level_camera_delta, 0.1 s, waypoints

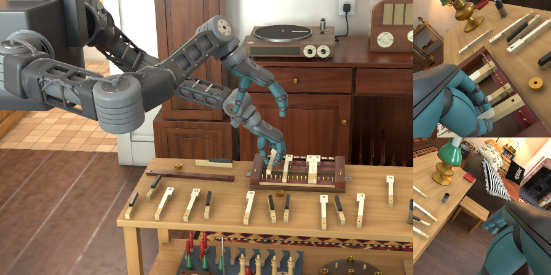R 108 612 1619, 0 100 0, 98 0 -18, 96, tips 15 -12 123, 21 106 124, 4 106 125, -13 107 122. L 173 947 2021, 3 100 0, -98 3 18, 8, tips 15 -34 124, 24 -57 126, 6 -58 125, -10 -43 56. Base. Camera 1019, -2 39 92, 100 4 0

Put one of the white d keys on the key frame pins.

R500501500 L503502502499496500492t501485495i498508497m500506497r500500500 B500500500
